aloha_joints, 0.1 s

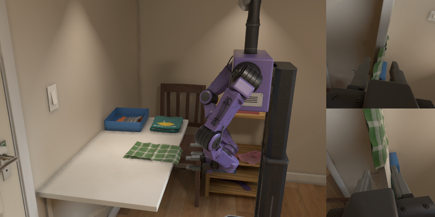R joints 44 2 37 84 -142 -154 114, 319 -42 780, 99 -1 -10, 10 0 99, 43. L joints 36 26 51 93 -103 134 -8, 320 126 781, 99 0 -10, 10 0 99, 43. Torso joints 845. Base. Camera 148 1510 1526, 21 -93 -31, -98 -22 0
[0.620, 0.455, 0.886, 1.614, -1.793, 2.345, -0.136, 0.46, 0.761, 0.035, 0.651, 1.467, -2.473, -2.689, 1.994, 0.46, 0.845, 0.000, 0.000, 0.000]

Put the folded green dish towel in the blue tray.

[0.640, 0.451, 0.882, 1.610, -1.760, 2.325, -0.114, 0.46, 0.784, 0.025, 0.632, 1.457, -2.469, -2.652, 1.989, 0.49, 0.845, 0.000, 0.000, 0.000]
